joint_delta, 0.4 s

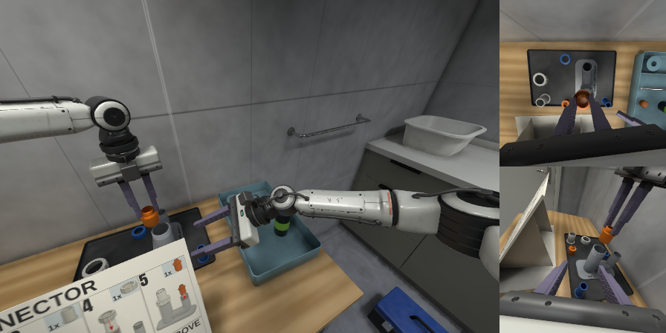R joints 82 22 -103 85 -39 29 -80, 472 138 142, -4 87 -49, 97 14 17, 74. L joints 117 44 -118 86 110 -83 72, 516 280 209, 0 0 -100, 58 -82 0, 30. Torso joints 377. Base. Camera 159 0 568, 85 0 -53, 0 -100 0

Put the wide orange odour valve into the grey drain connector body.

R360449566432532388483500 L484486503511494518532496 B500500500
